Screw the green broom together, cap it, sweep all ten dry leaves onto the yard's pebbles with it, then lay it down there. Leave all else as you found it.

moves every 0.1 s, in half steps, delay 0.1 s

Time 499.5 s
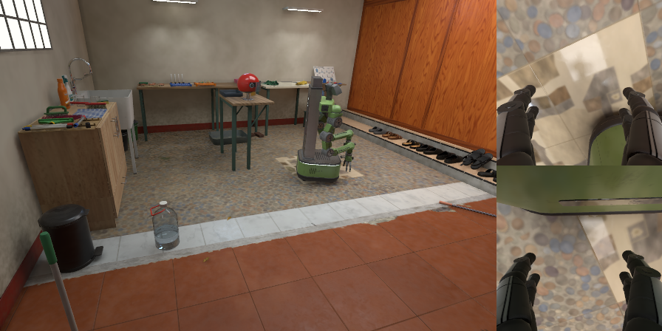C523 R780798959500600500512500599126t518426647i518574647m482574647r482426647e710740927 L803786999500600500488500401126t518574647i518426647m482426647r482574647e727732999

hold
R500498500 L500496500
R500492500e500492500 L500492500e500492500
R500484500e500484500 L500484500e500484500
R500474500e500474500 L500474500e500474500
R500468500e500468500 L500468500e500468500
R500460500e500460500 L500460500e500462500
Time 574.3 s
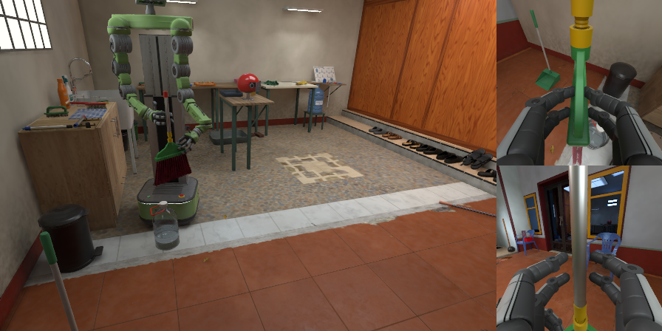C523 R386597650574500433433500426032t518476646i518524647m482524646r482476647e293574749 L397647660442550436426500567006t518511646i518489645m482480645r482519646e392579754

R499494502499496504500t500495500i500505500m500505500r500495500
R497486500499492512500i500504500
R493476500499486522500
R493472500498478530500e507428490 Le500502500
R491468499498474538500e511418481 Le500504500
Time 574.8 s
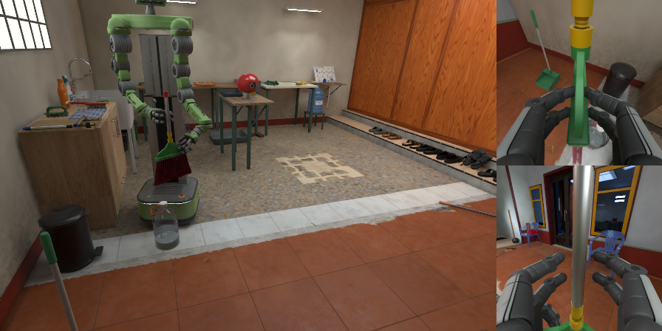C523 R385594650578507438439493421041t518471646i518528647m482529646r482472647e293568749 L397647660442550436426500567006t518511646i518489645m482480645r482519646e392579754

R492466497497470542500e513414475 Le500504500
R493462495497468545500e514426470 Le500504500
R493460495499468546500e515448469 Le499504502
R493458495499468546500e516466464
R493458495498468548500e520476455
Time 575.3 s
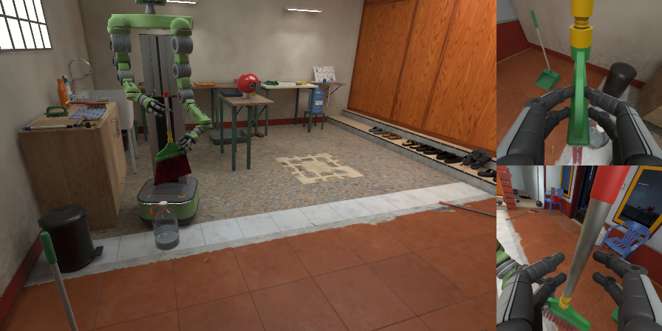C523 R384587650584537460469473409042t518471646i518529647m482529646r482471647e296550743 L397646660442550436426500567006t518511646i518489645m482480645r482519646e391580754

R495458494498468548500e526480447
R496458495498468548500e530482441
R499458494499468546500e537480435
R501458496499468546500
R500458497498466548500
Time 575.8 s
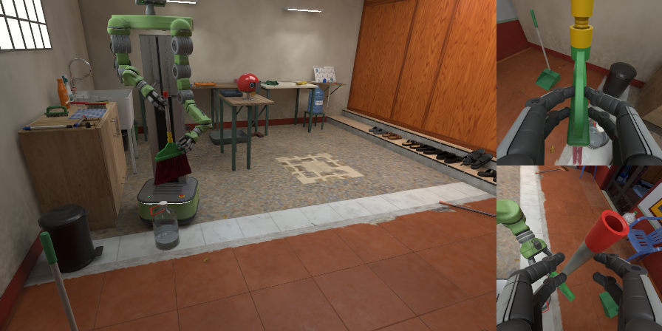C523 R383578648570569481508466406042t518471646i518529647m482529646r482471647e303545730 L397647660442550436426500567006t518511646i518489645m482480645r482519646e391581755

R501458498498466548500
R501460498498468548500
R504460498499468546500
R504460498499468546500
R507460497496468546500
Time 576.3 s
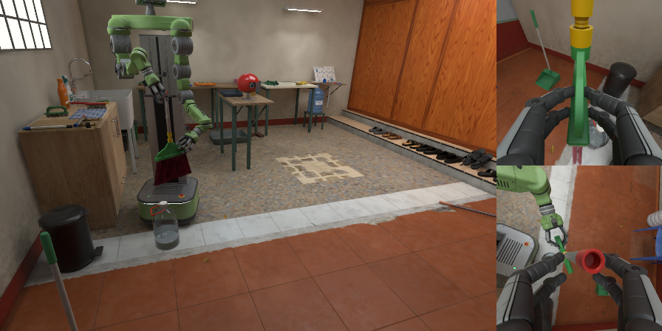C523 R383568647540592496547476415042t518471646i518529647m482529646r482471647e315530714 L397647660442550436426500567006t518511646i518489645m482480645r482519646e391581755

R507460497497468545500
R507460500497468542500
R504466501496474536500
R503476500496482526500
R499484502500490514500
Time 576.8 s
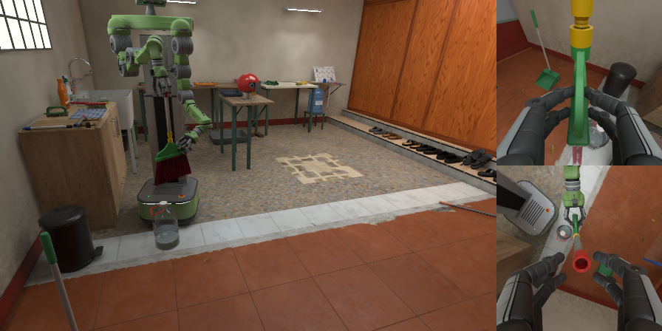C523 R384560647505600500572496431042t518471646i518529647m482529646r482471647e330514705 L397647660442550436426500567006t518511646i518489645m482480645r482519646e391581755

hold
hold
hold
hold
R505500496499452502500t500504500i500495500m500495500r500505500e515534486 Le501498498
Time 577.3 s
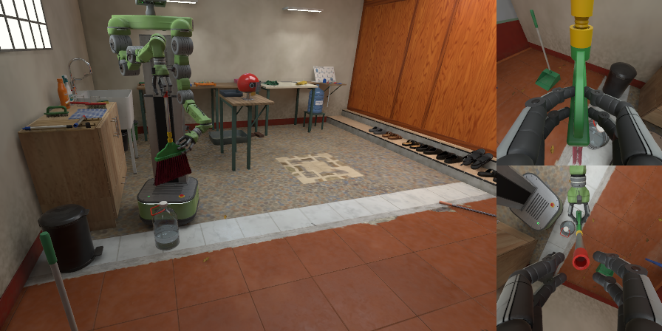C523 R384559647501600500574499433042t518471646i518529647m482529646r482471647e333511704 L397646660442550436426500567006t518511646i518489645m482480645r482519646e391581755

R513500492499406502500
R516500492500382500500t500504500m500495500
R516498494500380500500t500503500i500495499m500496499r500505499
R514498500498378499500t500508498i500488496m500488497r500512496
R515496506498378499500t500501500i500497500m500498500r500503500e512508497
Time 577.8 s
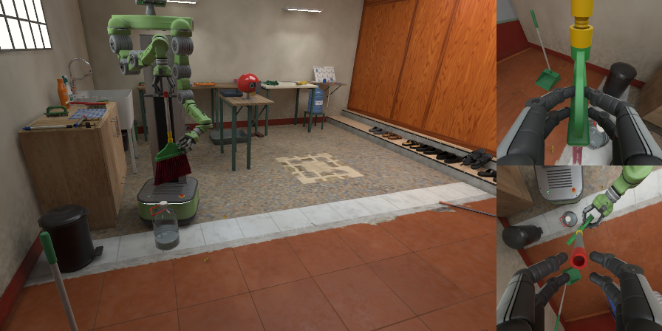C523 R388559644500600500599500511030t518476646i518522646m482523646r482478646e337517700 L397647660442550436426500567006t518511646i518489645m482480645r482519646e391581755

R513498512500380500500i500503501m500503501r500497501e512500501
R511498515499380502500t500497501i500507502e509498504
R509500519500380500500i500504501r500496501e505504506
R506498519498380499500e503502507
R500498520500380500500e500502510
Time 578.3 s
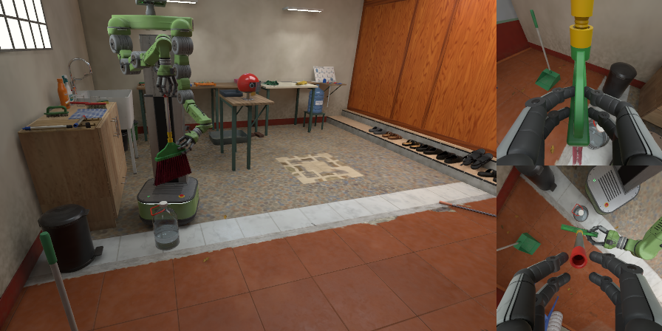C523 R391559647500600500538500593031t518477646i518523647m482523646r482477647e340519701 L397647660442550436426500567006t518511646i518489645m482480645r482519646e391581755

R498498520499380502500e497502510
R493498520500380500500e496506509
R490498520500380500500e492504511 Le501502498
R487498518500380500500e490504510
R484498516499380502500e490504510 Li500535476r500467484
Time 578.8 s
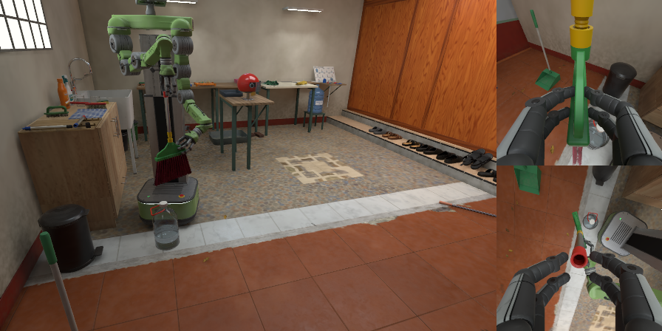C523 R391559652500600500437500578031t518477646i518524647m482523646r482477647e338520704 L397647660442550436426500567006t518511646i518489645m482480645r482519646e391581755

R480498510500378500500e491510506
R481500509500386500500e489514505
R487500505500428500500e494510501
R493498503500472500500e498504499
hold
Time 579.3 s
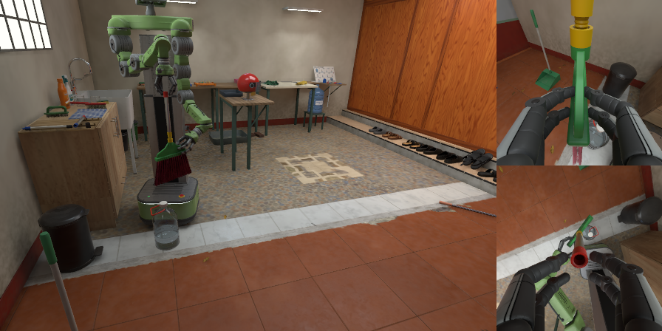C523 R387559653500600499400500504031t518477646i518524647m482523646r482477647e336522706 L397647660442550436426500567006t518511646i518489645m482480645r482519646e391581755

R498498503500500500500
hold
R496498502
R493500500t500502500i500497500m500498500r500503500
Rt500504500i500495500m500496500r500505500
Rt500504500i500495500m500496500r500505500
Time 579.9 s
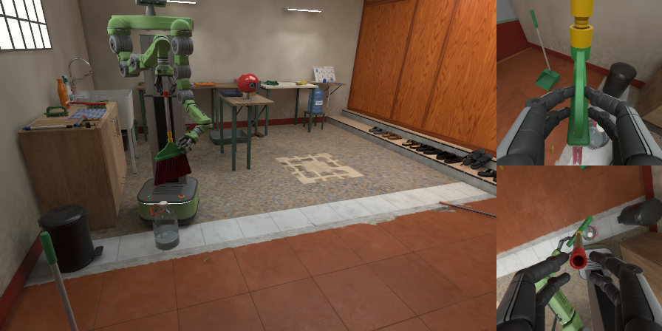C523 R387559653500600500400500503028t518478646i518522647m482523646r482478647e336522705 L397646660442550436426500567006t518511646i518489645m482480645r482519646e391581755

R499498502t500504500i500495500m500496500r500505500
Rt500504500i500495500m500496500r500505500
Rt500502500m500496500
Rt500501500i500498499m500499500r500501500
Rt500510496i500484493m500488495r500513494
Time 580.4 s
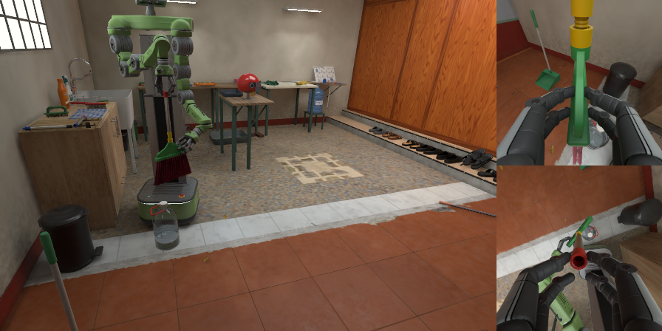C523 R387559653500600500400500503020t518482647i518518647m482517646r482485647e336522705 L397647660442550436426500567006t518511646i518489645m482480645r482519646e391581755

Rt500519492i500473487m500476489r500525488
Rt500522490i500470485m500474487r500526486
R498498503500508500500t500520491i500472486m500484492r500516491
R504498501500546500500t500519492i500473488m500485493r500515493
R511498498500590500500t500517493i500475489m500487494r500513494
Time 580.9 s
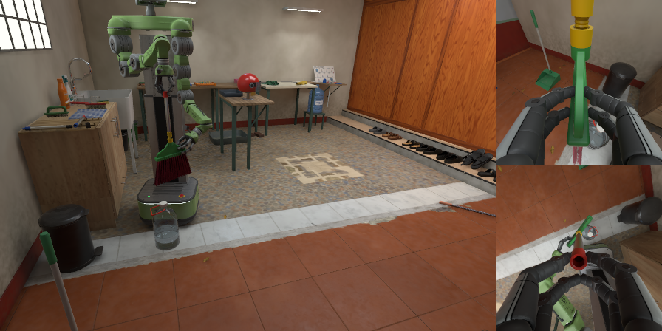C523 R387559653500600500400500508017t518483646i518516646m482507642r482496642e336522705 L397646660442550436426500567006t518511646i518489645m482480645r482519646e391581755

R513498495500614500500i500476489m500488494r500512494
R513498492498620499500t501515494i500477490m500490495r500510495
R510498490498620499500i500479491m500491496r500509495e509486491
R507498487498618499500t500514495i500480492r500508496e509498487 Le500502500
R500498486500618497500m500492496e507498487
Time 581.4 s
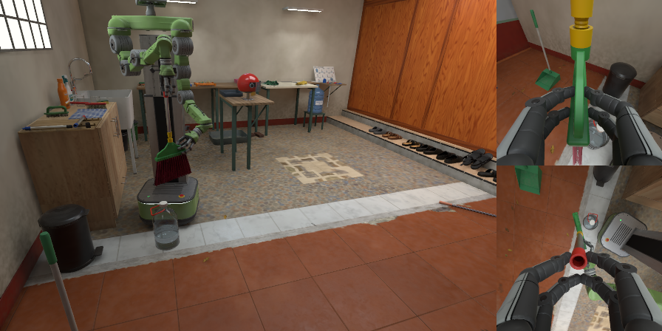C523 R391559651500600500454500589017t519483646i518516646m482507643r482496643e338516704 L397647660442550436426500567006t518511646i518489645m482480645r482519646e391582755

R499496484500620497500t500513495i500481493m500493497r500507497e504494488
R496498485500620500500i500482493r500506497e504494488
R493498485500620500500t500512496i500483494m500494498r500505498e502498487
R488498486500620500500i500484494m500495498e498504489 Le501500498
R485498490498620499500t500511496m500496498r500504498e494502491
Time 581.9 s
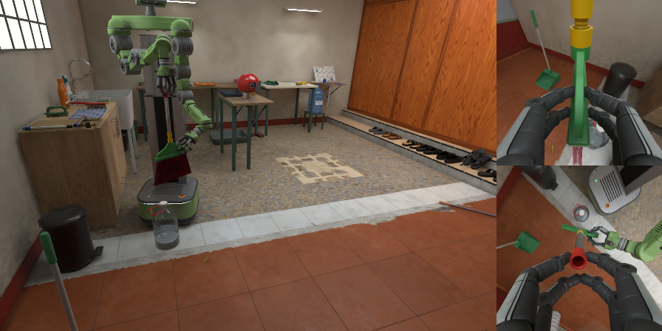C523 R391559646500600500554500584017t518483647i518516647m482507643r482495643e339515701 L397647660442550436426500567006t518511646i518489645m482480645r482519646e391582755

R483498493498620499500i500485495m500497499r500503499e491500496
R481500496501620498500t501509496i500486495m500498499r500502499e490500497
R478500499501620498500i500487495r500501499e488504499
R479500502500620500500t500508497i500488496m500499500e489506502
R480500508500620500500i500487495m500498499r500502499e489506505
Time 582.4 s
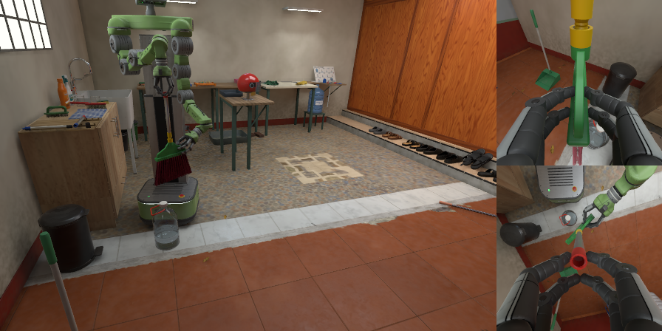C523 R386560644500600500600500493018t519483647i518517647m482508643r482494643e336516700 L397647660442550436426500567006t518511646i518489645m482480645r482519646e391581755

R480498510500618500500t500511496i500485494m500496498r500504498e488506506
R482498514501620498500m500495498r500505498e489506509
R486498517501620498500e490506510
R490498517500620500500i500484494e493506510
R493500520500620500500e496504509
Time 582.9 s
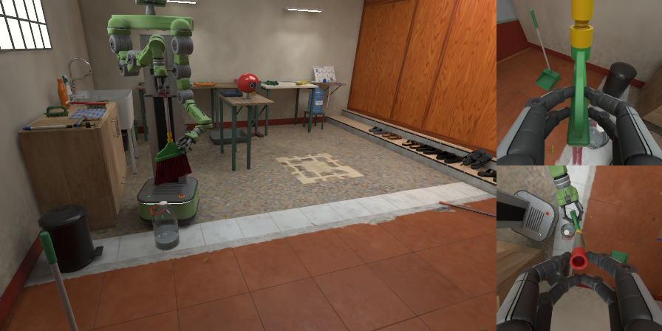C523 R383560647501600500543499410018t518483647i518516647m482508643r482495643e333518703 L397646660442550436426500567006t518511646i518489645m482480645r482519646e391581755

R498500520500620500500e497504510
R499500522501620498500e499502509
R503500520501620498500i500485495e501502508
R507498517500620500500e501494508 Le501502498
R511500515500620500500e507494505
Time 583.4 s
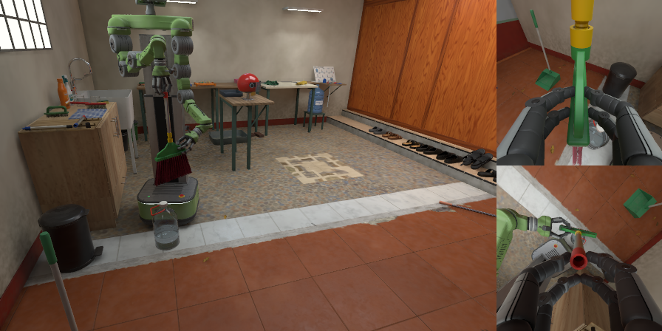C523 R383560651501600500443500418018t518483647i518516647m482508643r482495643e332519706 L397647660442550436426500567006t518511646i518489645m482480645r482519646e391581755

R511500513500612500500
R506498509500574500500t500510496i500486495m500497499r500503499
hold
hold
hold
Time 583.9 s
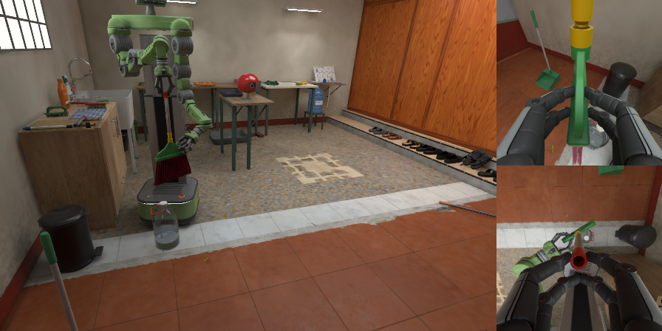C523 R385560653500600500405500469018t518483647i518517647m482508643r482495643e333516707 L397647660442550436426500567006t518511646i518489645m482480645r482519646e391581755

hold
Rt500507497i500490496m500498499r500502499
Rt500502499i500496499m500499500r500501500
Rt500499500i500501500m500501500r500499500
Rt500499500i500501500m500501500r500499500
Rt500499500i500502500m500502500r500498500
Rt500498500i500502500m500503500r500497500
Rt500495500i500506500m500508501r500491501
Rt500495500m500510502r500487502
Rt500498500i500503499m500510502r500488502
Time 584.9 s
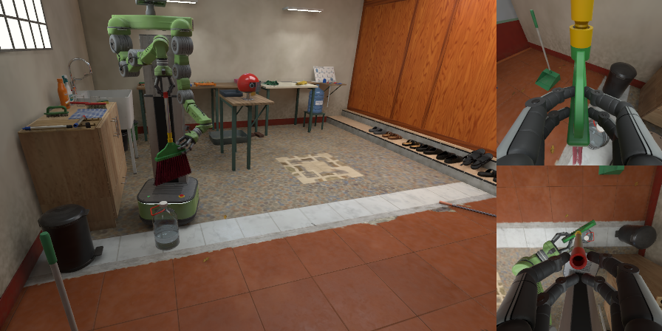C523 R385560653500600500405500468026t518479647i518520647m482512644r482490644e333516707 L397646660442550436426500567006t518511646i518489645m482480645r482519646e391581755

Rm500507502r500492502
R497498500498494499500r500495502
R491498499500452500500m500503501r500497501
R485498494500408500500
R483500490500384500500m500501500e499530487 Le500500500
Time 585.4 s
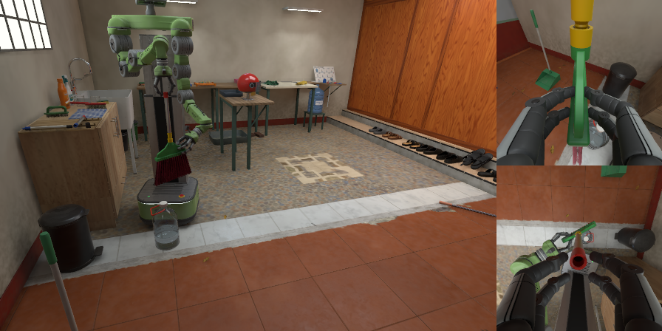C523 R385560653500600499410500457031t518476647i518523646m482522647r482477647e333517707 L397647660442550436426500567006t518511646i518489645m482480645r482519646e391581755

R485500487500378500500e499526487
R490500486500378500500e502512487
R493498485500378500500e505502486
R498498486499378502500e506500485 Le500502500
R500498486499378502500e509498484 Le501498498
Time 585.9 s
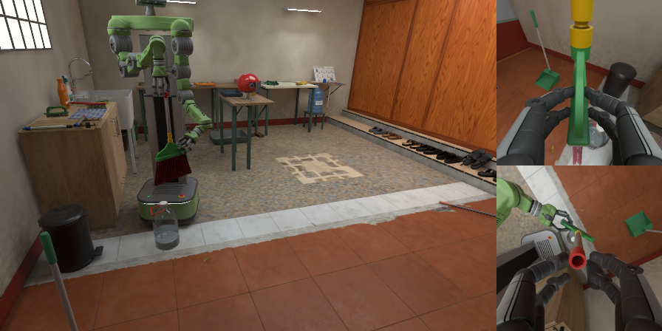C523 R382560649501600500493500400031t518476647i518523646m482523647r482477647e333521704 L397647660442550436426500567006t518511646i518489645m482480645r482519646e391582755

R505496486500376500500e508494486
R508498486500376500500e509492487
R513498489498378499500e512494487
R515498493498378499500e514500488 Le500500500
R516498499500378500500e513498492
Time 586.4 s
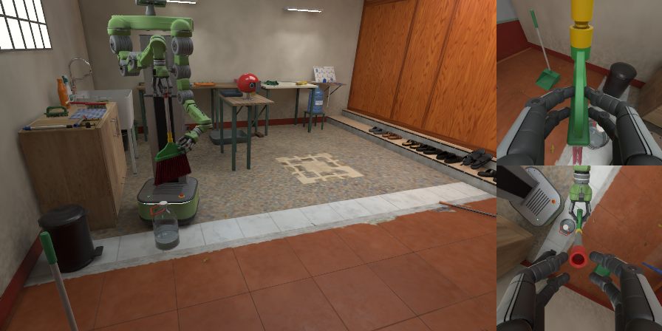C523 R384560645500600500585500447031t518476647i518523646m482523647r482477647e335519701 L397647660442550436426500567006t518511646i518489645m482480645r482519646e391582755

R515498503499378502500e512496497
R515498506499378502500e510496500
R515498510500376500500e510500500
R512498514500376500500e509502501 Le501500498
R511498515498378499500e505500506
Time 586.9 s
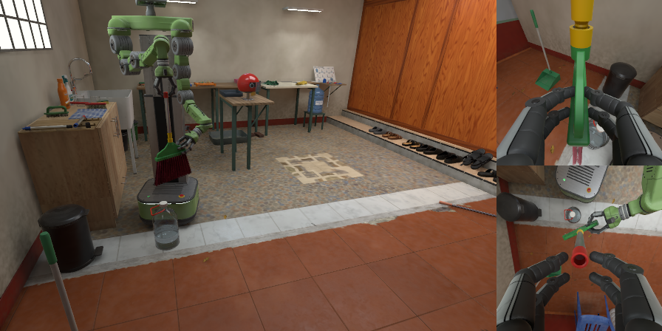C523 R389560645500600500586500551031t518476647i518523646m482523647r482477647e339519700 L397647660442550436426500567006t518511646i518489645m482480645r482519646e391582755

R507498517500378500500e503500510
R503498520500378500500e500502510
R499498522500378500500e498506513
R495498521499378502500e495506514
R490498520499378502500e495506511 Lt500475486
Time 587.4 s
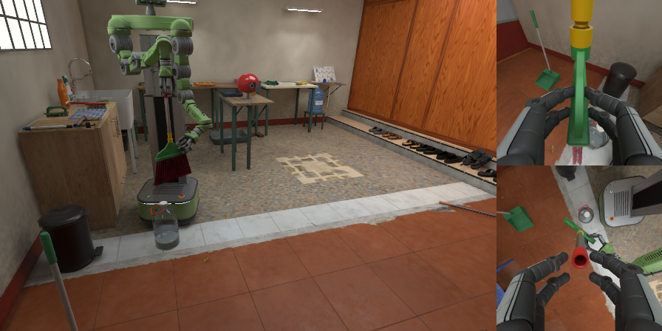C523 R391560649500600500495500600031t518476647i518523646m482523647r482477647e339519702 L397646660442550436426500567006t518511646i518489645m482480645r482519646e391581755

R489500519500378500500e492506511
R484500516500378500500e489506509
R481498513500378500500e490508507
R479498509500376500500e489512505
R481498506499384502500e493520500 Le500502500
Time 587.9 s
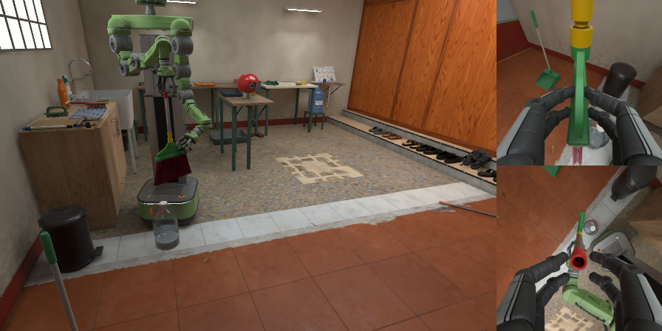C523 R389560653500600499410501543031t518476647i518523646m482523647r482477647e336521705 L397647660442550436426500567006t518511646i518489645m482480645r482519646e391580755

R488498503499426502500
R493498503500470500500
hold
hold
Rt500503500i500498500m500497500r500503500
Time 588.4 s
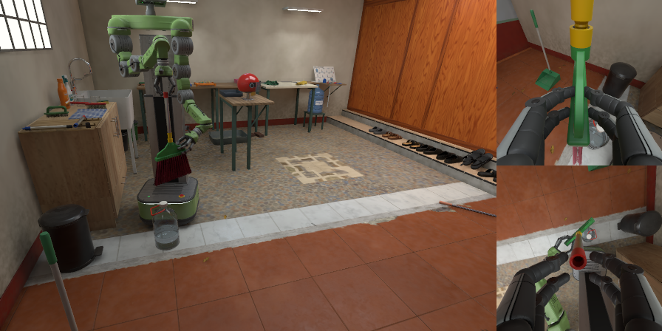C523 R386560653500600499401500489031t518476647i518523646m482523647r482477647e335524705 L397647660442550436426500567006t518511646i518489645m482480645r482519646e391581755

Rt500506500i500496500m500495500r500505500
Ri500496500m500495500r500505500
Rt500506500i500496500m500495500r500505500
Ri500496500m500495500r500505500
Rt500501500i500499500m500499500r500501500
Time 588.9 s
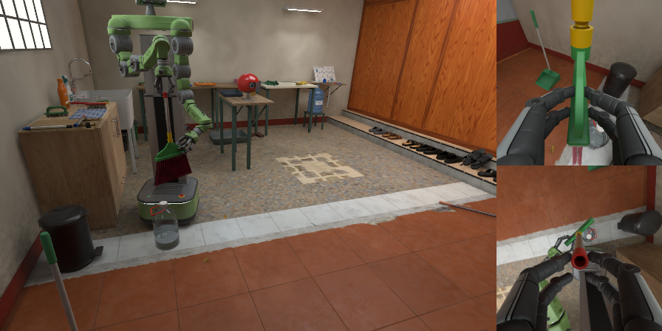C523 R386560653500600499401500489021t518483647i518520647m482517647r482482647e335524705 L397647660442550436426500567006t518511646i518489645m482480645r482519646e391581755

Rt500510496i500486495m500487495r500513495
Rt500518491i500474488m500477488r500523488
R498500503500508500500t500519491i500473488m500477488r500523488
R506500502500548500500t500518493i500475490m500487494r500513494
R512498501500590500500t500513495i500481493m500492497r500508497
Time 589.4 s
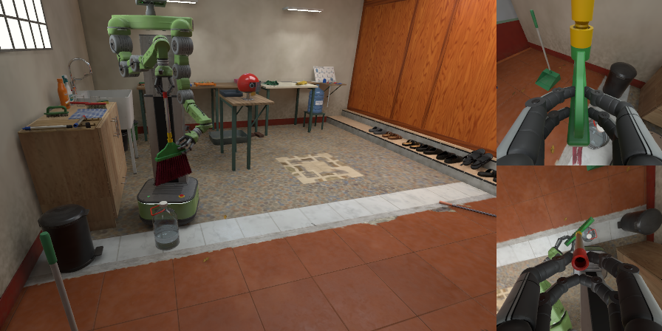C523 R386560653500600500400500494016t518485646i518518646m482505642r482495642e335524705 L397647660442550436426500567006t518511646i518489645m482480645r482519646e391581755

R514498498500614500500t500511496i500484495m500495499r500505499
R513498495498620499500i500484494
R511500491500620497500e509480491
R508500489500618497500i500484494m500495498r500505498e509490487
R505500486501618498500t500510496i500486495m500497498r500503498e509494487
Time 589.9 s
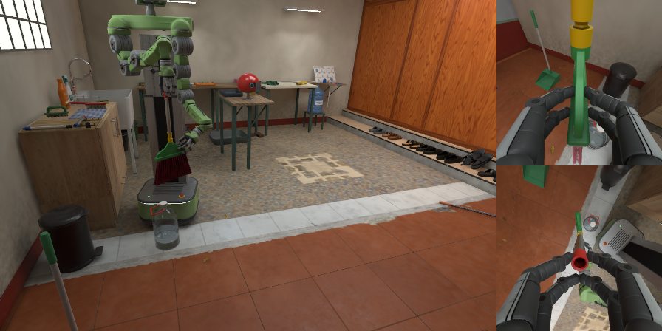C523 R390560651500600500442501581017t518485646i518518646m482506643r482494643e337518705 L397647660442550436426500567006t518511646i518489645m482480645r482519646e391581755

R500498486500620500500t500509497i500488496m500498499r500502499e507494487
R499498484500620500500t500508497i500489496m500499499r500501499e504496488
R496500485498620499500m500499500r500501500e501498488
R490500486498620499500e499500492
R487500488500620500500i500489497e496500492
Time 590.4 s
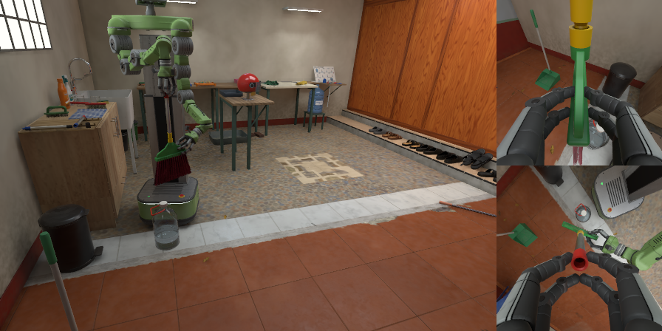C523 R391560646500600499542501591017t518485647i518518646m482507643r482493643e339516702 L397647660442550436426500567006t518510646i518489645m482480645r482519646e391581755

R484498491501620498500e493502493
R482498494500620497500e491502496
R480500498498620499500t501507498i500490497m500499500r500501500e490504500
R480500500500620500500m500500499e490506500
R479500505501618498500i500491497m500501500r500499500e490508500
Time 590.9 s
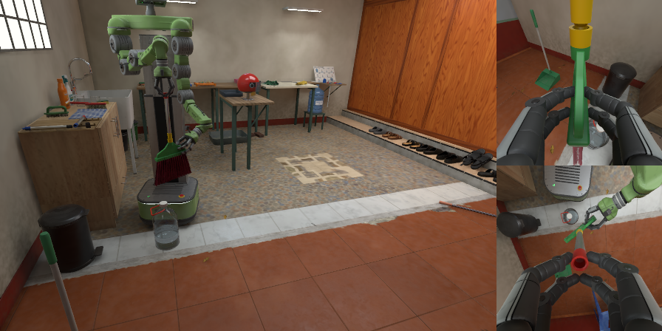C523 R387561644500600499600500508017t518484647i518518646m482507644r482493644e337516701 L397647660442550436426500567006t518510646i518489646m482480645r482519646e391581755

R480498508500620500500t500506497i500492497e489506505
R480500510500620500500t500505498i500493498m500502501r500498501e490504507
R483500513500620500500e490506507
R486500517501620498500t500507498i500491497m500499500r500501500e491506509
R490500520501620498500i500490496m500498499e493506510
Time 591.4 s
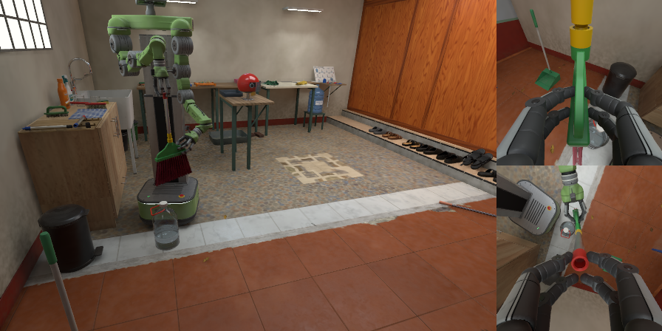C523 R383561646500600499556500417018t519484647i518518647m482509644r482491645e334518702 L397647660442550436426500567006t518511646i518489646m482480645r482519646e391581755

R495498521500620500500r500502499e495504511
R498500520500620500500t500506498i500491497r500500499e499504509
R500500520500620500500i500492498m500501501r500499500e500502510
R504500518500620500500t500505498i500493498e500498510 Le500504500
R509500519500620500500e504494508
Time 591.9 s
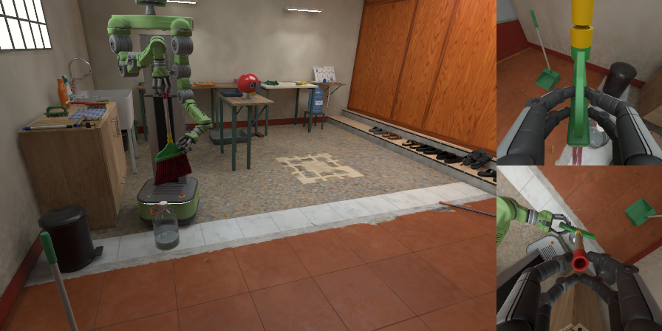C523 R383561650500600500455500411017t518485647i518518646m482508644r482492644e332519706 L397647660442550436426500567006t518511646i518489645m482480645r482519646e391580755

R511500515500612500500m500501500e507496505
R506498509498572499500
R499500504498530499500
Rr500499500
Rt500503499i500494498m500502501r500497501
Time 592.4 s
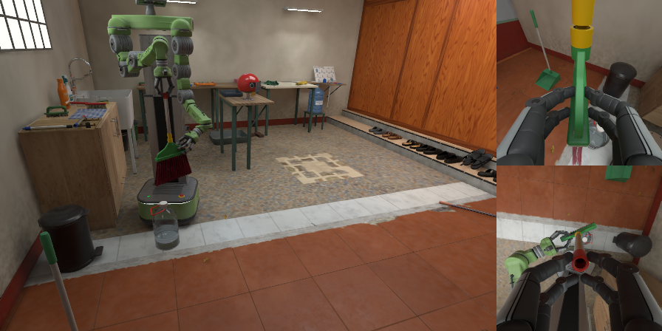C523 R385561653500600499410500456017t518485647i518518646m482509644r482492644e333519707 L397647660442550436426500567006t518511646i518489645m482480645r482519646e391581755

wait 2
Rt500502499i500497499m500500499r500501500
Rt500501500i500500501m500499499
Rt500499500i500501500m500500499r500500499
Rt500498500i500502500m500502500r500498500
Rt500498500i500502500m500503501r500497500
Rt500497500i500503500m500503501r500497501
Rt500494500i500506500m500509501r500491501
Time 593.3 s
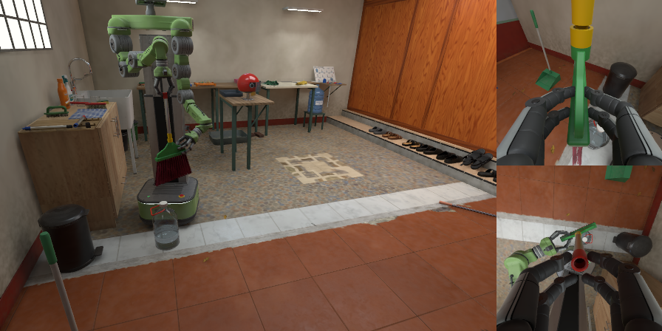C523 R385561653500600499410500456022t518482647i518520647m482511644r482488644e333519707 L397646660442550436426500567006t518511646i518489645m482480645r482519646e391581755

Ri500504500m500510502r500491502
Ri500501499r500492501
Ri500499500m500505501r500495501
R496498499500474500500
R491498496500430500500
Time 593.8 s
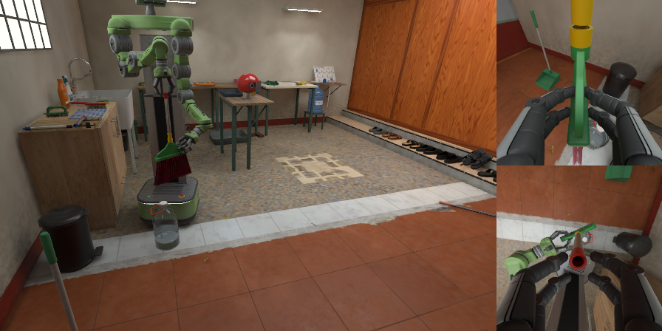C523 R385561653500600499410500456032t518476647i518524646m482522646r482478646e333519707 L397647660442550436426500567006t518511646i518489645m482480645r482519646e391581755

R486498492500394500500
R484498488500380500500r500499500
R489498485500380500500
R494498484499380502500e506502482
R499498484499380502500e506494485
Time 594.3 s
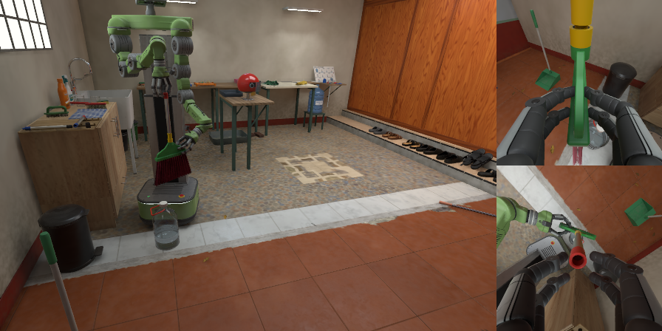C523 R382561650501600500474500403031t518476647i518524647m482523647r482477646e333522705 L397646660442550436426500567006t518511646i518489645m482480645r482519646e391581755

R500498486499378502500e508494486
R505498486500378500500e508496486
R508498489500380500500e509494487
R510498490500380500500e511492488
R512498494500378500500e511492491
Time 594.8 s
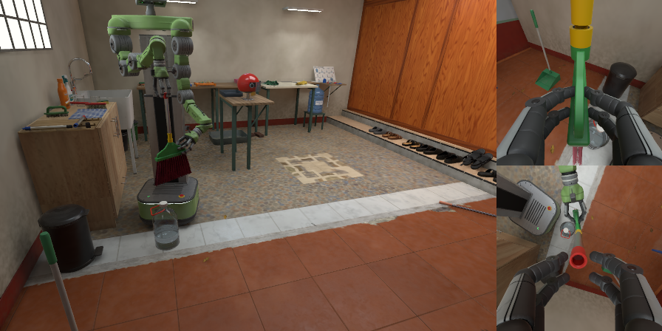C523 R384561645500600500572500431031t518476647i518524647m482523647r482477646e335521701 L397647660442550436426500567006t518511646i518489645m482480645r482519646e391581755

R516498499498378499500e513496492
R516498502497378500500e515502493 Le501500498
R515498506499380502500e513500495
R516496509500380500500e510496500
R512500514500380500500e508498503
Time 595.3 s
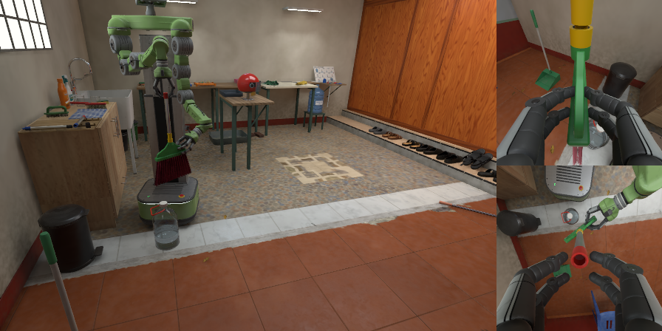C523 R388561644500600499595500530031t518476647i518524647m482523647r482476646e338520700 L397646660442550436426500567006t518511646i518489645m482480645r482519646e391581755

R511500515500380500500e505502506
R507498517500378500500e504504508
R503498520500378500500e501504508 Lm499535482
R499498522498378499500e499504512
R496498522498380499500e496506512
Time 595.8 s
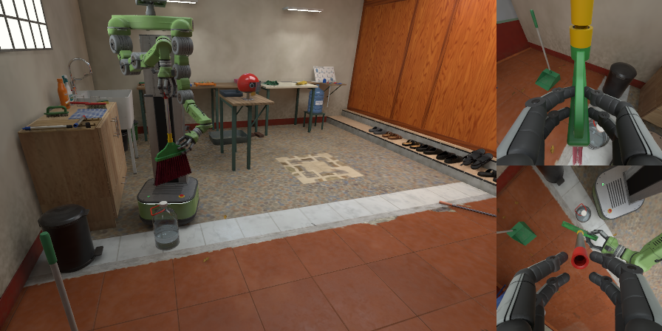C523 R391561648500600500519500598031t518476647i518524647m482523647r482476646e339520701 L397647660442550436426500567006t518511646i518489645m482480645r482519646e391581755

R492498521499380502500e495504511
R487498518499380502500e493504510
R484498516500378500500e490504510 Le500504500
R482500512500380500500e490506507
R481498509499380502500e491510506
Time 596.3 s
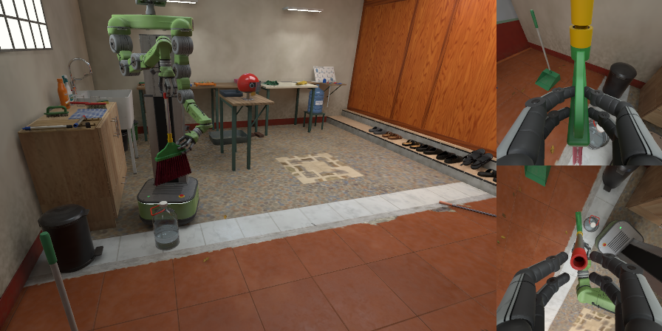C523 R390561652501600499423501564031t518476647i518524647m482523647r482476646e337521705 L397646660442550436426500567006t518511646i518489645m482480645r482519646e391580755

R481498506499380502500e494518501 Le500500500
R482498504500404500500e496518499
R490500503500450500500e497510498
R496498502500486500500e502504497 Le501500498
hold
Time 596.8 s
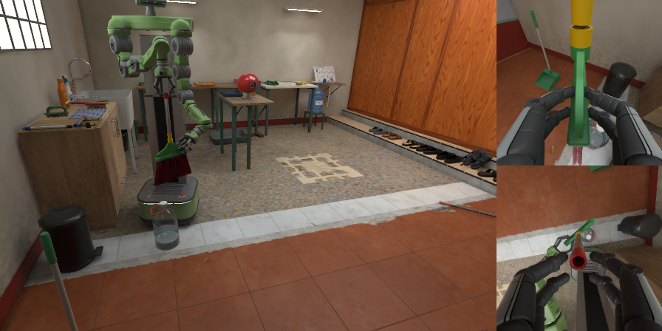C523 R386561653501600499401501484031t518476647i518524647m482523646r482476646e335525706 L397647660442550436426500567006t518511646i518489645m482480645r482519646e391581755

hold
hold
Rt500506500i500495500m500495500r500505500
hold
Rt500506500i500494500m500495500
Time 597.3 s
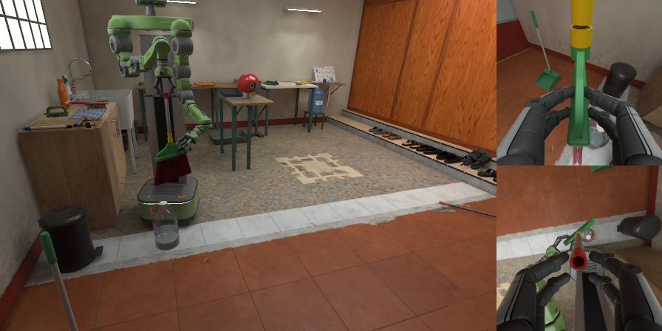C523 R386561653500600499401500483026t518479647i518521647m482521647r482479646e335525705 L397647660442550436426500567006t518511646i518489645m482480645r482519646e391581755

Rt500505500i500494500m500495500r500505500
Rt500502499i500498499m500496500r500505500
Rt500506498i500492497m500494498r500506498
Rt500514494i500480492m500484493r500516493
Rt500521491i500472487m500476488r500523488
